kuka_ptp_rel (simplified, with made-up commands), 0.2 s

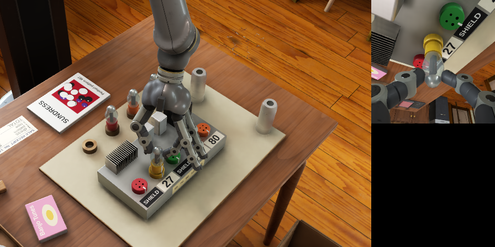R joints -14 55 -15 87 -30 31 -19, 746 -52 156, 27 -34 -90, 79 61 1, 21, tips 0 -23 175, 30 105 172, 0 21 177, -30 103 173. Torso joints 866. Camera 1353 -516 1131, -49 44 -75, 60 79 7

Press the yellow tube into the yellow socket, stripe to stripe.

PTP_REL {A1 0.11, A2 1.51, A3 0.00, A4 -0.85, A5 0.16, A6 -0.60, A7 0.48}
GRIP(6.8)
